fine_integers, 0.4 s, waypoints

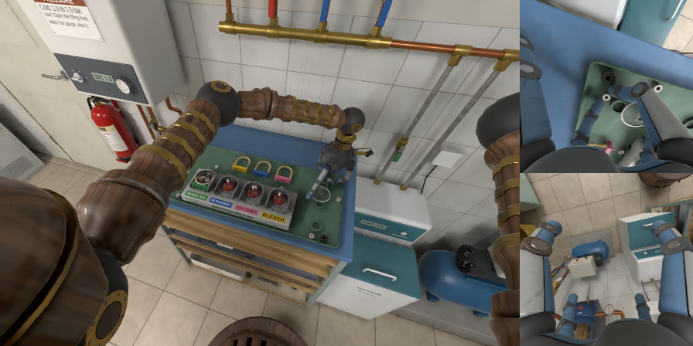R 517 -706 259, 0 0 -100, 84 54 0, 195, tips 0 -110 179, 109 0 179, 0 109 179, -109 0 179. L 746 -67 23, 0 0 -100, -46 -89 0, 21, tips 0 20 179, 146 0 158, 0 -21 179, -143 0 161. Base. Camera 113 22 709, 63 21 -75, 32 -95 0
51653,-70623,25861,-15026,-27562,7,19540,0,-10960,17892,10939,2,17899,2,10943,17897,-10939,3,17899,74567,-6656,2332,30487,-7496,-37,2092,0,1991,17916,14574,0,15787,-25,-2061,17895,-14254,-1,16067,0,0,0

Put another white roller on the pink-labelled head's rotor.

51667,-70556,25890,-15031,-27568,29,19540,0,-10955,17894,10935,2,17900,2,10935,17900,-10935,2,17900,74563,-6643,2311,30493,-7493,-20,1090,0,1468,17906,14567,0,15795,-24,-1559,17895,-14554,-1,15767,-24,51,2
